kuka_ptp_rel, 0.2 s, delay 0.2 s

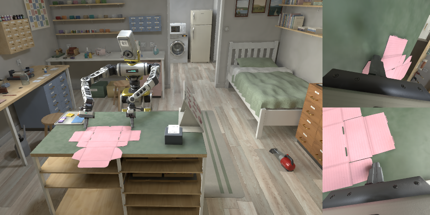R joints 81 39 -94 60 -114 50 -145, 676 -329 836, 56 -10 -82, -8 -100 6, 0. L joints 87 -1 -113 45 -113 50 -28, 687 37 836, 62 5 -78, 79 -3 62, 0. Torso joints 358. Base. Camera 2217 257 1704, -91 0 -42, 2 100 -3

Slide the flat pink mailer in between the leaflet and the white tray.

R: PTP_REL {A1 0.88, A2 2.47, A3 -0.44, A4 7.92, A5 0.48, A6 5.73, A7 4.12}
L: PTP_REL {A1 2.18, A2 5.47, A3 -0.02, A4 10.41, A5 1.08, A6 3.24, A7 1.89}
